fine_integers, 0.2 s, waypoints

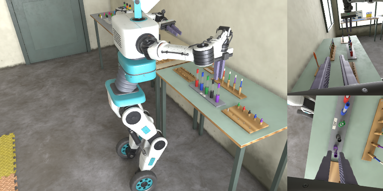R 417 -322 173, 0 1 -100, 99 16 0, 20. L 448 250 243, 20 -95 -24, -98 -21 0, 26. Base. Camera -386 -1405 890, 26 80 -54, 94 -34 -4
41744,-32151,17331,-20376,-23854,-109,1989,44785,25045,24265,15557,-12640,12175,2573,0,0,0

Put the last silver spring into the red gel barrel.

42096,-38353,15731,-20422,-23884,14,1989,44788,25033,24254,15563,-12642,12170,2573,-10,0,-1
